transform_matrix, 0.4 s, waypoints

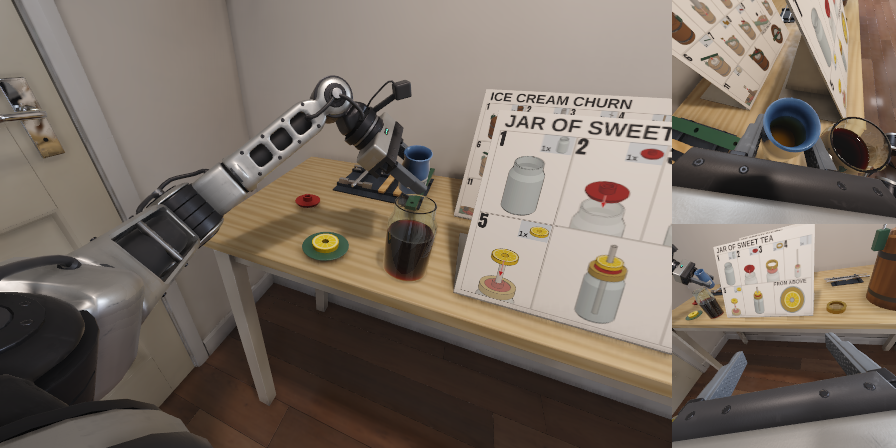R 291 -357 173, 79 47 -39, 52 -85 3, 110. L 579 225 147, 45 -65 -62, -89 -36 -27, 49. Base. Head 38 33. Camera 110 55 351, 66 52 -54, 62 -79 0
right matrix: 0.317 0.522 0.791 0.291 0.224 -0.852 0.473 -0.357 0.921 0.027 -0.387 0.173; gripper: 0.110
left matrix: 0.043 -0.892 0.449 0.579 -0.674 -0.358 -0.646 0.225 0.738 -0.275 -0.617 0.147; gripper: 0.049
base: 0.000 0.000 0.000
head: 0.664 0.575

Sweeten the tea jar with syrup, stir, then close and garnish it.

right matrix: 0.317 0.522 0.792 0.290 0.224 -0.852 0.473 -0.357 0.922 0.027 -0.387 0.173
left matrix: -0.148 -0.883 0.446 0.576 -0.736 -0.203 -0.646 0.217 0.661 -0.424 -0.620 0.157; gripper: 0.043
